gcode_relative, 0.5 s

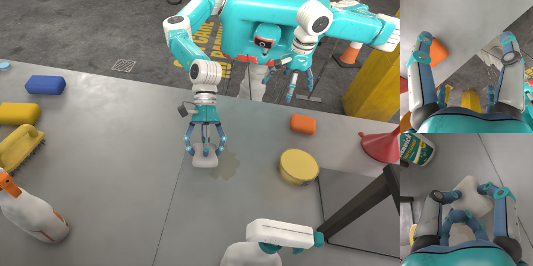R 766 -169 61, 72 17 -67, -66 -15 -74, 0, tips 0 -20 123, 33 0 124, 0 -17 79, -33 0 124. L 487 47 119, 0 0 -100, 0 -100 0, 126, tips 0 73 123, 73 0 123, 0 -73 123, -73 0 123. Camera 1163 -136 595, -65 -8 -76, -19 98 5

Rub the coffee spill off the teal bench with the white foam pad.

T1 G91 G1 X-35.4 Y-20.7 Z0.1 A0.0 B0.1 C-6.0 S0.4
